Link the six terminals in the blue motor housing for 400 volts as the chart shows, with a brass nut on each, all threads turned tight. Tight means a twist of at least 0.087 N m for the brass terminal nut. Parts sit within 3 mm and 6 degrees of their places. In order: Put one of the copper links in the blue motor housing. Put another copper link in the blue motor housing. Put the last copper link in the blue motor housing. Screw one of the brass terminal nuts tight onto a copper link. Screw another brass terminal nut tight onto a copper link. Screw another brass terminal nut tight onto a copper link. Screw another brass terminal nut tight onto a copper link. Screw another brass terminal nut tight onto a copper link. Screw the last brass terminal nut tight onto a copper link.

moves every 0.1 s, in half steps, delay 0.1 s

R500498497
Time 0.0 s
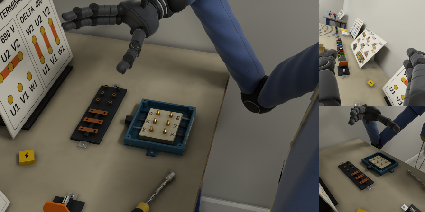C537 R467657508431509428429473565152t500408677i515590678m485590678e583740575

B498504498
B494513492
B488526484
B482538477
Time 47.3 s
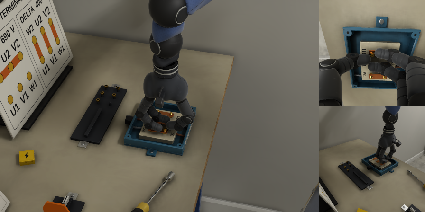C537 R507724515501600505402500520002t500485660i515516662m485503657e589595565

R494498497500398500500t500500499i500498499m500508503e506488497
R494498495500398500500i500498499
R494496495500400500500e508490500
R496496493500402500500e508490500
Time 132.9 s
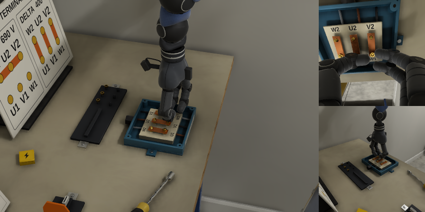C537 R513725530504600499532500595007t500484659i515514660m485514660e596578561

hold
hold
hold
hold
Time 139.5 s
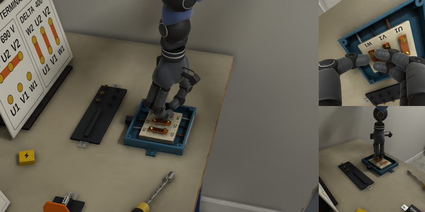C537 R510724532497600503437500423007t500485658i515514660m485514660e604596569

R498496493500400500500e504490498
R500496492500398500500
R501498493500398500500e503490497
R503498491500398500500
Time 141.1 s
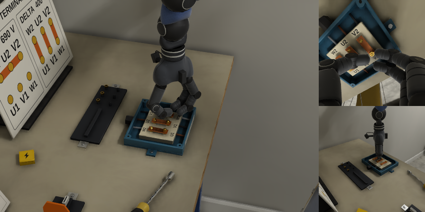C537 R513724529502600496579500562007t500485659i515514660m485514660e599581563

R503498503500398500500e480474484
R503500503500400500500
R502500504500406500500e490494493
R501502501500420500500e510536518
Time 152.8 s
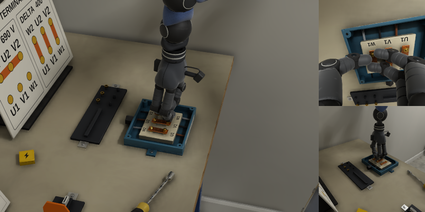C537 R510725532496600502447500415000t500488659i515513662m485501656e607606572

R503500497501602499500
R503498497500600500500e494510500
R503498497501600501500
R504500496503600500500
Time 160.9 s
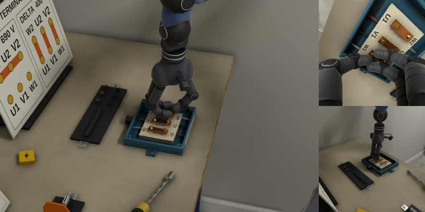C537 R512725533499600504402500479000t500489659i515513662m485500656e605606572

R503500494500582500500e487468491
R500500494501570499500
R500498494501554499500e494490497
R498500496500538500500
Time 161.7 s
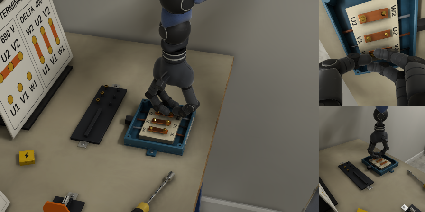C537 R513725532501600504415499552000t500488660i515513662m485500657e604602570

R496496499493496502500t500505497i500495497m500499499
R484490502493478502500t500499500i500501500m500501500
R472482504497454500500t500498500i500503500m500502500
R454478509500428500500t500498499i500505501m500504500e467478488
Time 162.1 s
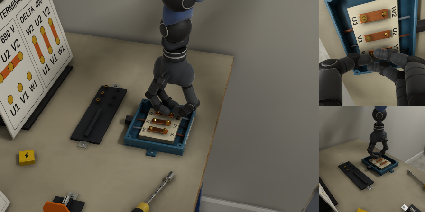C537 R512725533500600500412500547000t500486661i515512661m485501657e606603571

R442478512500414500500t500501496i500506500m500505500e457470484
R431480515500406500500t500504493i500505499m500513502e450474483
R424484519499406501500t500512490i500502499m500512503e446480482
R428490518500406500500t500503497i500500499m500510503e444482481
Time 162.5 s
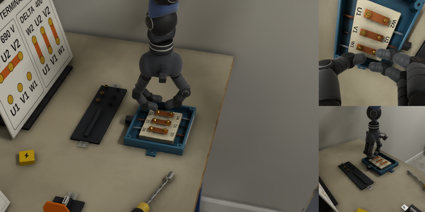C537 R502721535500600500400500493011t500479661i515518661m485506657e597597568

R433490519501406501500t500501500e444480478
R434492518501406501500e441470472
R433494516499408501500e438464467
R433494516500408500500i500499500m500501500e437470465
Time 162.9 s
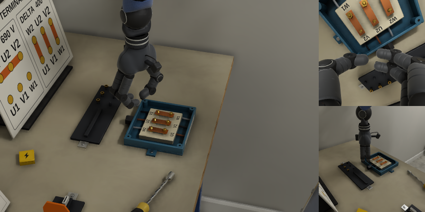C537 R487720540500600500427500431013t500482658i515518660m485516660e585592563

R431496518501406501500e435482467
R430500519501404501500e434486465
R433500519500404503500e434486462
R435502516500404503500e434488460
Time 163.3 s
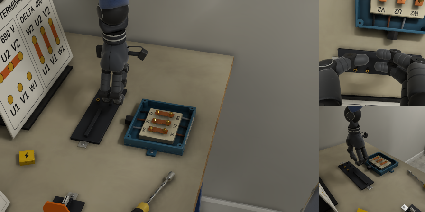C537 R473720544501600500486500401013t500482659i515517660m485517660e571586555

R442504515501404501500e445506471
R455506510501410501500e462532491
R469510507501424501500e477534501
R486506503500448503500e490532507
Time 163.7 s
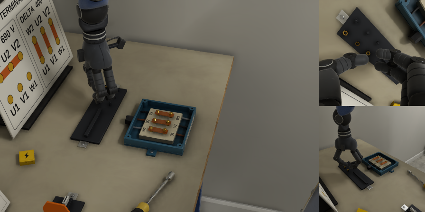C537 R461722547501600500552500414013t500482659i515517660m485517660e560586549

R497502497500472500500e497528509
R501498496500490500500
hold
hold
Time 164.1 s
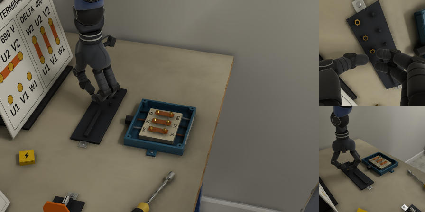C537 R459723548500600500572500430013t500482659i515517660m485517660e559590550

hold
hold
R501498499
R501498499
R501498499
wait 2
R500506497e497520506
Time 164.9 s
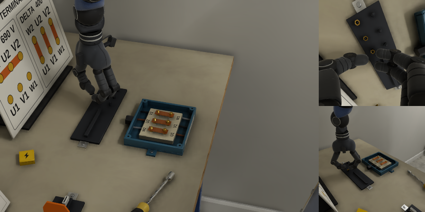C537 R459723548500600500571500430013t500482659i515517660m485517660e559590550

R501514496e500530511
R503520497500502500500e500538514
R501516496e499538513
R501512496
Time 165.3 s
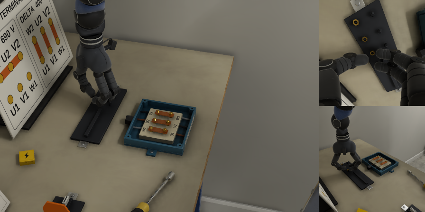C537 R459726548500600500571500430013t500482659i515517660m485517660e560594552

R500504497
hold
hold
hold
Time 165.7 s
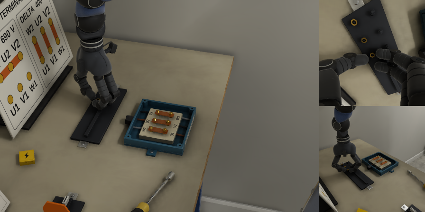C537 R459728548500600500571500429013t500482659i515517660m485517660e560597553

Rt500505500i500495500m500495500
hold
Rt500505500i500495500
Rt500504500i500494500m500495500
Rt500504500i500495500m500495500
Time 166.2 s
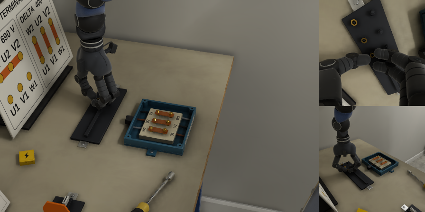C537 R459728548500600500571500429004t500486659i515513660m485513660e560597553

Rt500499499i500499499m500495500
Rt500501499i500497498m500500499
Rt500503497i500496497m500500499
R500496497
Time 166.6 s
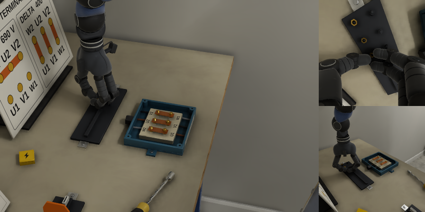C537 R459728548500600500571500429001t500486659i515511661m485508660e560597553

R501490496
R507480493501486501500
R514470488501460501500i500495498
R529462478500430500500
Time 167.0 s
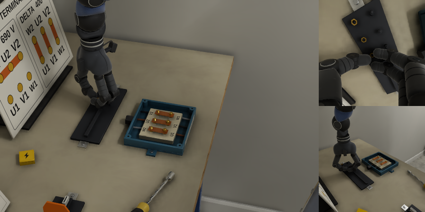C537 R460727547500600500573500432001t500487658i515512661m485509659e561596553

R546462463500404500500e525440491
R562468451500386500500
R569474447499380499500
R572482447499380499500
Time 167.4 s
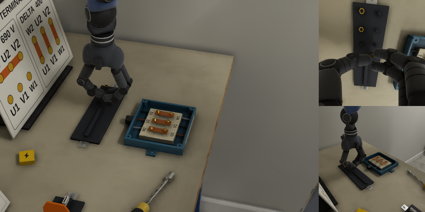C537 R468720541499600501599501489001t500487658i515512661m485509659e567584552

R571490448499384499500e529448489
R571494448499384499500
R566496447499386499500
R568500448499386499500e521462487
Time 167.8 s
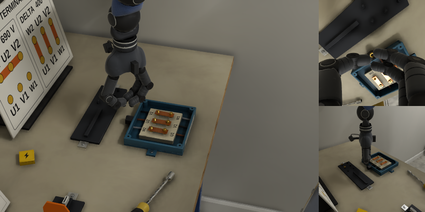C537 R483718530499600500574500568001t500487658i515512661m485509659e574572550

R565502451499388499500e515462484
R559504454499388499500e515480495
R547508462499394499500e528528529
R533510473499408499500e533570553
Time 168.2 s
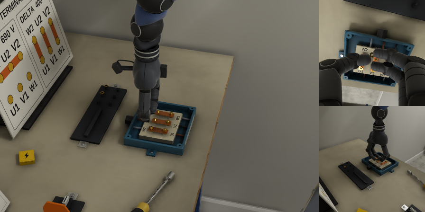C537 R496719520499600500501500600001t500487658i515512661m485509659e579564547

R518508487499436499500e527566547
R505504494500462500500e509536522
hold
hold
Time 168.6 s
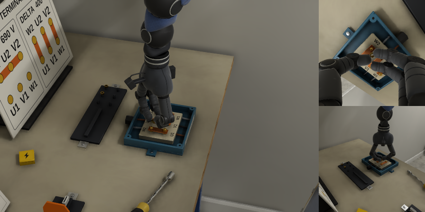C537 R501721518499600500453500588001t500487658i515512661m485509659e584574555

hold
hold
R497504497500498500500
R494510495500496500500t500503500i500494497
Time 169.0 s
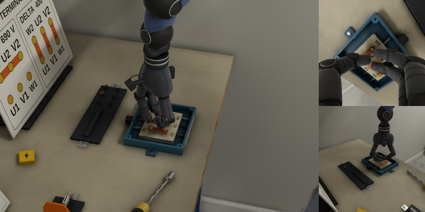C537 R501721517500600500452500588001t500487658i515512661m485509659e584574555

R496510493
R497506494500498500500
R500502497
hold
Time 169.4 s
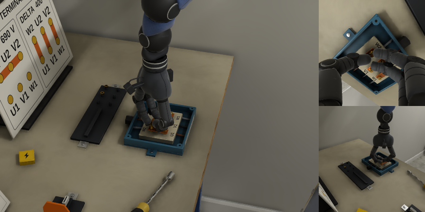C537 R500723517500600500450500587001t500487660i515511661m485509659e582575555

hold
hold
R499498499
R499500499
hold
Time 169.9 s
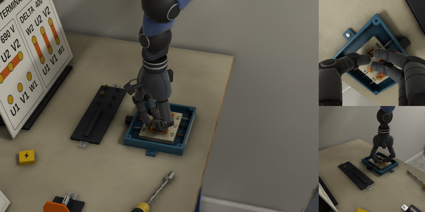C537 R500723517500600500450500587001t500487660i515511661m485509659e582575555

R500500497
R500502497
R500504497
R500504497
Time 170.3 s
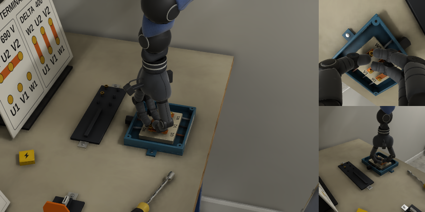C537 R500724517500600500450500586001t500487660i515511661m485509659e582576555

R500504497t500503498m500499500
Rt500503498
hold
Rm500499500
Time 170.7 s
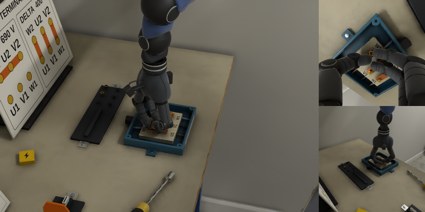C537 R500725517500600500450500587000t500488659i515511661m485508659e581576555

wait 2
R501500499
R501498499
R503498500
R503496500
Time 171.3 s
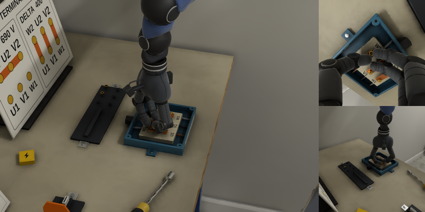C537 R500725517500600500450500586000t500488659i515510661m485507659e581576555

R503496500
hold
R501498496
hold
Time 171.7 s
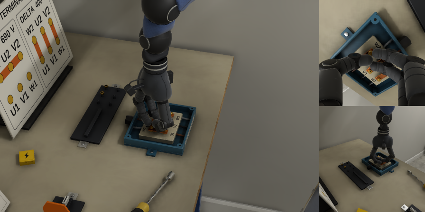C537 R500725517500600500450500587000t500490658i515510660m485507659e582576555

hold
Rt500499500i500498499m500501500
Rt500496501i500502500m500505501
Rt500494501i500504500m500507501
Ri500504500
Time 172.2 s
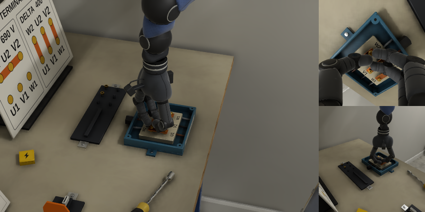C537 R500725517500600500450500587000t500489658i515510660m485508659e582576555

Ri500504500
Ri500502500
Rm500502501
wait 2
R498498496503514494500
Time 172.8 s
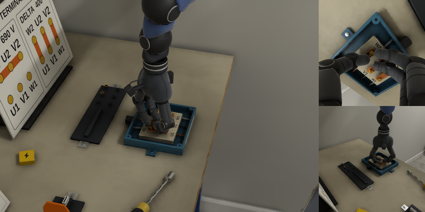C537 R500725517500600500450500587007t500485659i515515660m485513660e582576555

R497498492505524491500m500502501
R497498492504518493500
hold
R501496499500502500500m500499500
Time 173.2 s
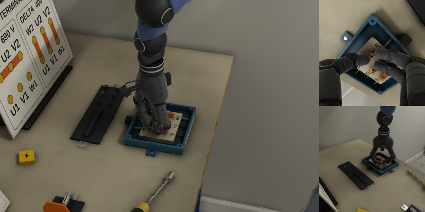C537 R500725516504600502460500592008t500484659i515515660m485515660e577576553

hold
Rt500504500i500496500m500495500
R500498497500502500500t500505500i500495500m500495500
R501498496500504500500i500495500m500495500
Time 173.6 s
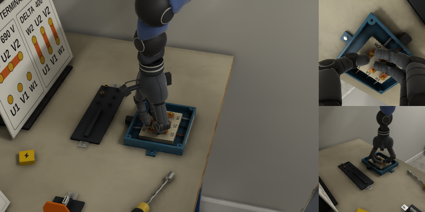C537 R500725516504600502461500592006t500485659i515514660m485514660e578576553

R501498496500506500500t500499500i500498500m500495500
R500498497500512500500t500505496i500495496m500496497e508526515
R501498496500534500500t500510493i500490494m500493495e514546526
R503500494500558500500t500515490i500487492m500491493
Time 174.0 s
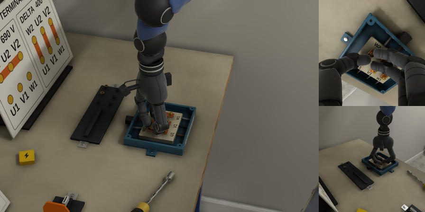C537 R500724516504600501465500594000t500487659i515512661m485507660e578578555

R501498493501580499500
R500498492501594499500t500515490i500485492m500495497
R498498493501602501500t500515490
R498498493501600501500i500484491m500496498e515530517
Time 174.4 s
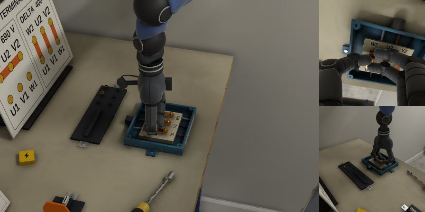C537 R500724515505600499518500598000t500488659i515513661m485501655e581585559

R497500494500600500500t500515490i500483491
R497500494500600500500
R497500494500600500500e515526514
R496500496501600499500
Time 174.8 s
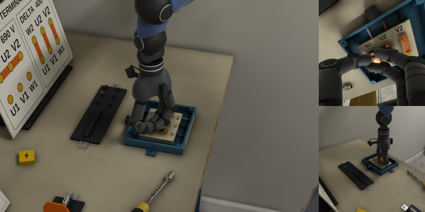C537 R499724514502600496579500562000t500488659i515513661m485501655e584592562

R496500496501598499500
R496500496500600500500
R497500497501600501500e515528514
R496500499501600501500
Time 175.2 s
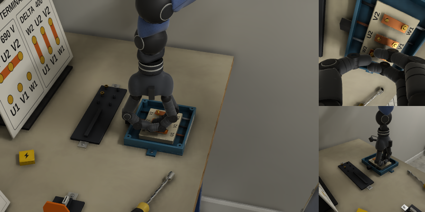C537 R498724514500600496600500495000t500488659i515513661m485501656e586596564

R496500499500594500500e506504503
R497500500500592500500
R497500500500594500500e503510503
R497500500500596500500
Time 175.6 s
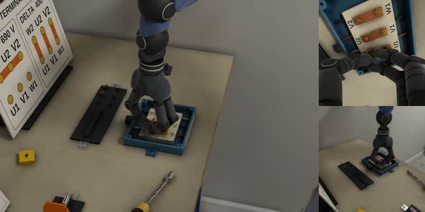C537 R497725515497600497573500432000t500488659i515513661m485501656e587598565

R499500501501598501500
R500500500503600500500e500520506
R500500500501598499500
R500500500500598500500e497516503
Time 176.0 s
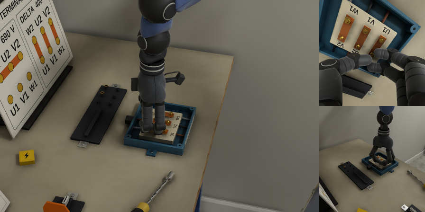C537 R497725516496600500511500401000t500488659i515513661m485501656e588601566

R501500501501600501500
R501500501501600501500
R503500500500600500500e497518503
R503500500500600500500
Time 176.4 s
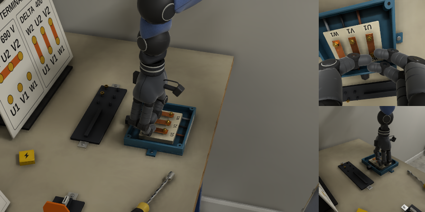C537 R497725517496600503444500417000t500488659i515513661m485501656e587605567

R503500500501600499500
R503500497503598500500e493514502
R503500497503598500500
R503500497501598501500e496514502
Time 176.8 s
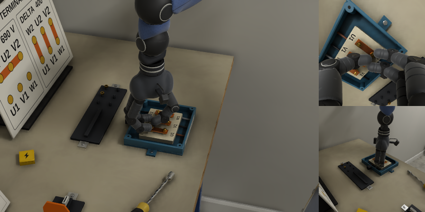C537 R498725518499600504403500474000t500488659i515513661m485501656e586607567

R503500497500594500500e493496496
R503500497500584500500e487456485
R501500496501568499500e482432478
R500500497501540499500e488450483
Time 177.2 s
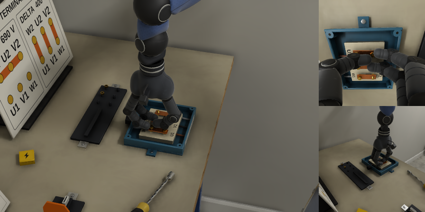C537 R499725517502600504408500540000t500488659i515513661m485501656e585604566

R499500499500514500500
hold
hold
R499498499t500508495i500491496m500498499
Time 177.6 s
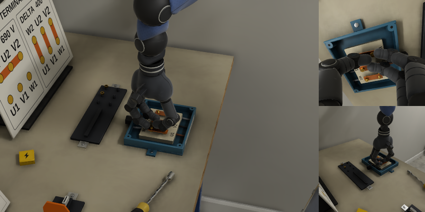C537 R500725517502600503417500556000t500488659i515513661m485501656e584598564

R499496499500494500500t500501500i500499500m500499500
R497496500500462500500t500498500i500501500m500502500
R494494500500428500500t500497500i500503500m500503500e498486496
R493494499500408500500t500496500i500505500m500504500
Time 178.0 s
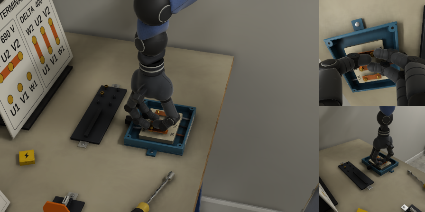C537 R499725517502600503412500547000t500488659i515513661m485501656e584597564

R494496497500404500500t500497500i500502500m500508502e500482494
R496498496500404500500i500500499m500509503
R496496496500402500500t500500499i500498499e503488497
R496498496500400500500m500505502e507484498
